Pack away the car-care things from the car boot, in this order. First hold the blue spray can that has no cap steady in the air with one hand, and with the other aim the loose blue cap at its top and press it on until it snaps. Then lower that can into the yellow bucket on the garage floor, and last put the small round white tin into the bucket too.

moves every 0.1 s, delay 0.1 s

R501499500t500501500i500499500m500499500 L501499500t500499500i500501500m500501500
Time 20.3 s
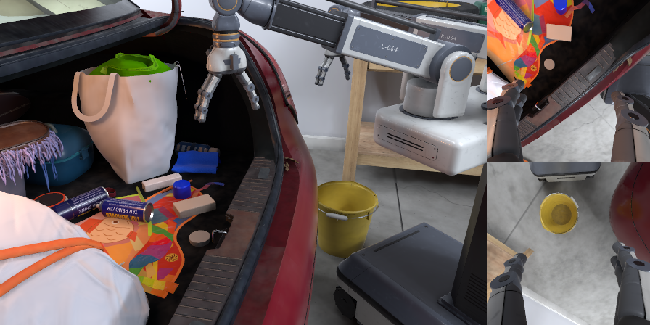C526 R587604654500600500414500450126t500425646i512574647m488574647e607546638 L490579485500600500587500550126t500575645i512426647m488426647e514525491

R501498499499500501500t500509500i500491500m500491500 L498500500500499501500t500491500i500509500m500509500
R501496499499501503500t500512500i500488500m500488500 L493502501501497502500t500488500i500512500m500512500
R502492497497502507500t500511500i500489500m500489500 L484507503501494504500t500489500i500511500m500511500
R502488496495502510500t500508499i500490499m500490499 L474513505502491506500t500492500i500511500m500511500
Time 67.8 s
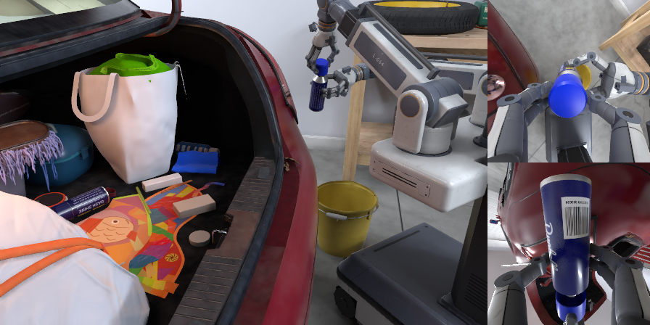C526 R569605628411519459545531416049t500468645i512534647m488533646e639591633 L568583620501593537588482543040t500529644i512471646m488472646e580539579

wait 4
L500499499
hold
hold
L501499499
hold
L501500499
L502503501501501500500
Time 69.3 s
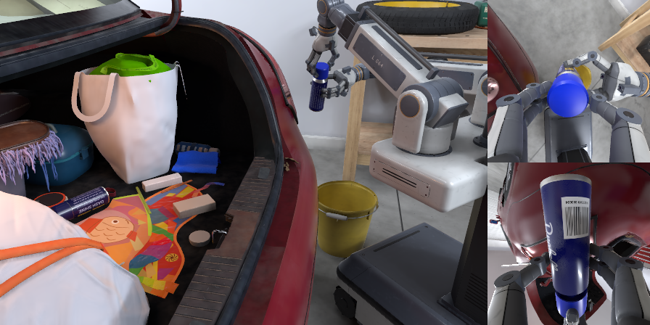C526 R569605628411519459545531416049t500468645i512534647m488533646e639591633 L568588621501592538588482543044t500531645i512469646m488470646e581542579

L501512505
L501510503
L501507502
hold
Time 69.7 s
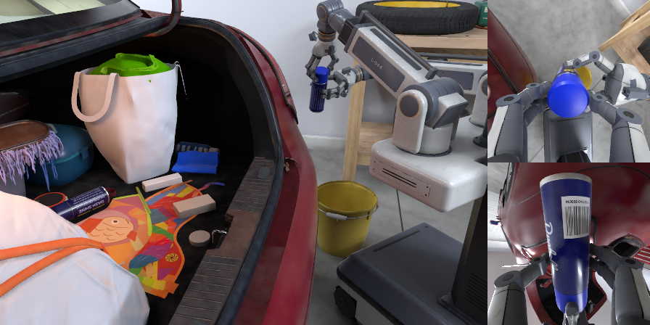C526 R569606628411520460545531416049t500468645i512534647m488534647e639592633 L569591622501592538588482543044t500531645i512469646m488471646e581546580

L501505502
hold
L501506501
L501506501
hold
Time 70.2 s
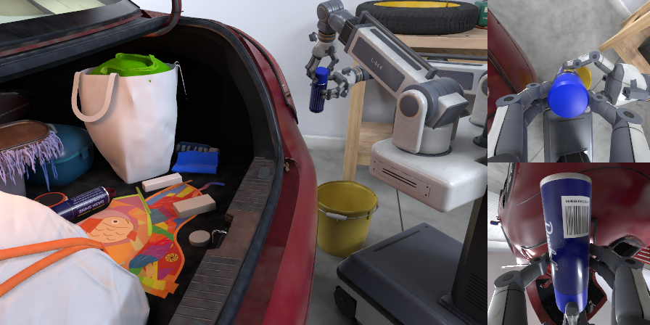C526 R569607629411520460545531416049t500468645i512534647m488534647e639592633 L569592623500592539588482543044t500531645i512470646m488471646e581546580

L500506502
hold
L501507502
hold
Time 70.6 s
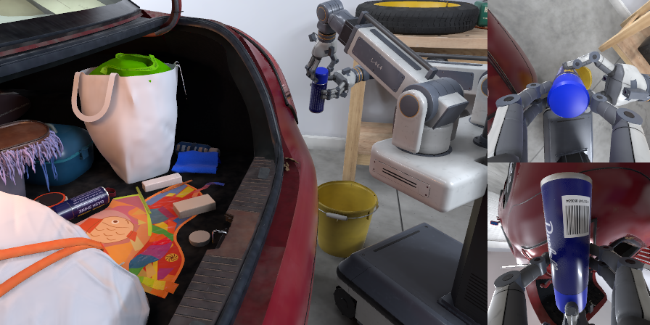C526 R569607629411520460545531416049t500468645i512534647m488533647e639592633 L568592623500592539588482543044t500531645i512470646m488471646e581546580

L501506501
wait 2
L500506501t500471490i500522494m500521494
L500507502t500470489i500523494m500522494
L501508502
L501508502
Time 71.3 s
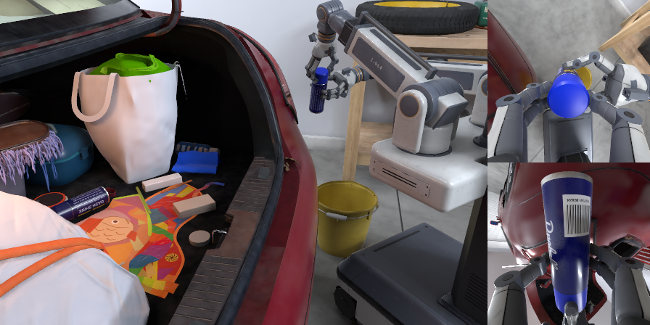C526 R569607629411520460545531416049t500468645i512534647m488533647e639592633 L568592623500592539588482543043t500531645i512470646m488471646e581547580

hold
L501508502
hold
hold
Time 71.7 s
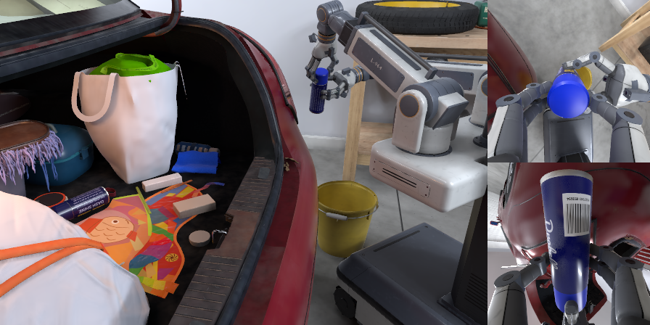C526 R569607629411520460545531416048t500468645i512534647m488533647e639592633 L569593623500592539588482543043t500531645i512470646m488471646e581547580

R501492497500500501500 L500507501
hold
L500506501
hold
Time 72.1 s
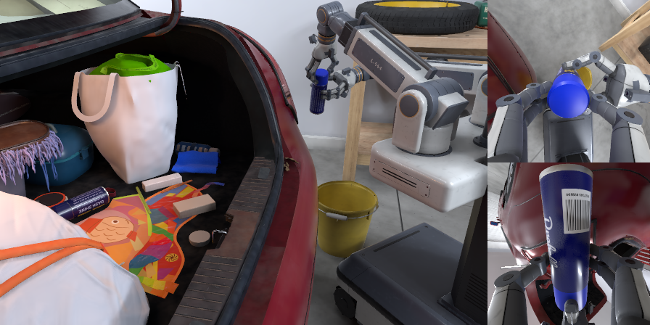C526 R569607628411520460545531416048t500468645i512533647m488533647e639592633 L569593623501592539589482543043t500531645i512470646m488471646e581548580

hold
L500500499
L500494497
L500491496
L500492496
L500494497
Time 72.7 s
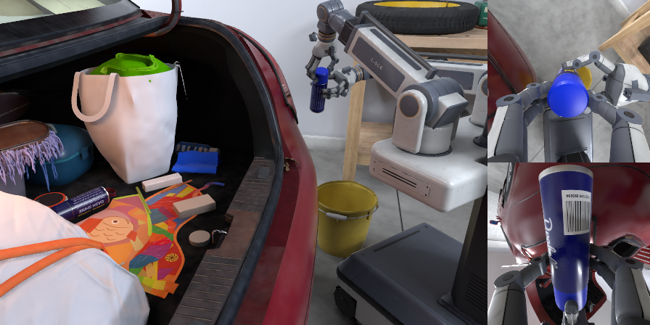C526 R569605628411519460545531416048t500468645i512533646m488533647e639591632 L569591623501592538589482543044t500531645i512469646m488471646e581546580

hold
hold
L500498499t500477493i500518495m500518495
L500500500t500492498i500506499m500506499
Lt500501500i500499500m500499500
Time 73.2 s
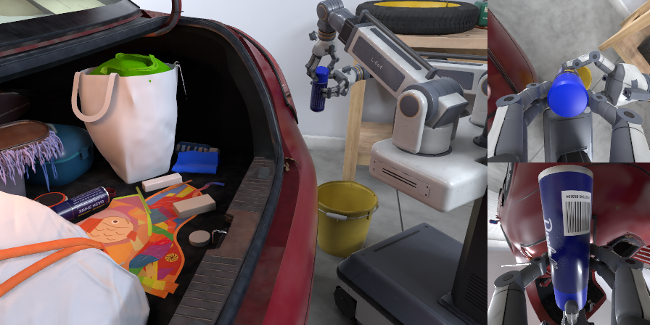C526 R569605628411519459545531416048t500468645i512533646m488533647e639591632 L569591622501592538589481543044t500531645i512469646m488471647e581546580

Lt500502500i500498500m500498500
Lt500502500i500497500m500497500
L500497499t500503500i500496500m500496500
L500493497t500512500i500488500m500488500
